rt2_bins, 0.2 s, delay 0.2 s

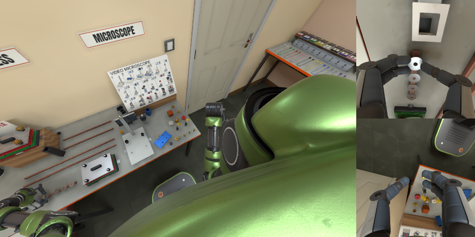R 328 -414 187, 0 0 -100, -37 93 0, 26, tips 0 -22 145, 12 21 147, -12 21 146. L 458 678 20, 0 0 -100, 100 -1 0, 17, tips 0 17 128, 12 -17 130, -12 -17 130. Base. Camera 92 -32 879, 46 -26 -85, -49 -87 0

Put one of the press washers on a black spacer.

0 128 128 128 128 128 128 203 128 128 128 128 128 128 128 128 128 125 115 150 128 128 124 226 128 128 128 128 128 128 128 128 128 128 128 128
